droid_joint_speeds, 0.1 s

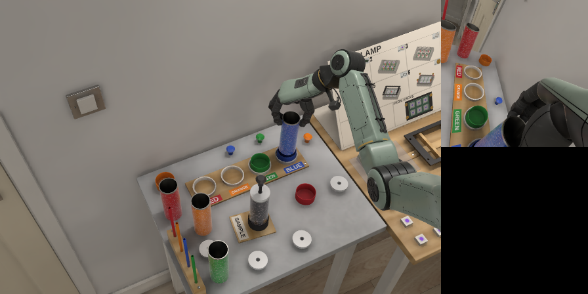R joints 1 35 73 33 -89 -58, 721 113 184, 0 1 -100, 46 89 1, 45, tips 20 22 149, 31 86 150, 8 86 150, -14 52 68. Torso joints 760. Camera -217 495 1339, 60 -11 -79, -21 -98 -2

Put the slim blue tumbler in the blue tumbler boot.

[-0.01, -0.02, 0.00, 0.00, 0.02, 0.00, 0.73, 0.000, 0.000, 0.000, 0.000, 0.000, 0.000, 0.000, 0.000, 0.000, 0.000, 0.000, 0.000, 0.000]
